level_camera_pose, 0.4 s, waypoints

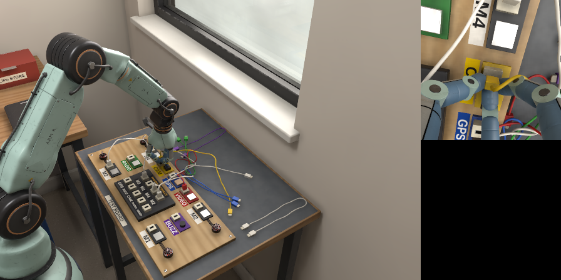R -166 891 1045, -10 99 11, 96 7 26, 3, tips 0 -13 146, 7 10 144, -3 0 141. Base. Camera 934, 0 61 79, 100 0 0
R459723511490599511596507526003t500500500i500500500m500500500 B500500500

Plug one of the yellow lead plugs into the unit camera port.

R458723511490599511596507526019t500495501i508502502m486509507
